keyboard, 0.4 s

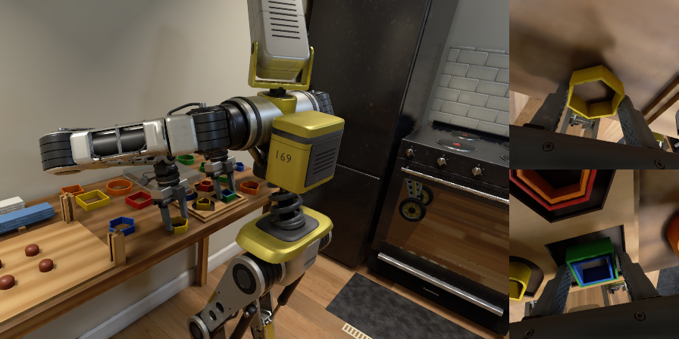R -46 554 1069, 27 95 -18, 64 -3 77, 57. L -178 563 869, 23 96 -14, 52 0 86, 58. Base. Camera 588, 4 39 92, 100 -10 0

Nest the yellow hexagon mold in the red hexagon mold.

R> r5 L> r4 x4
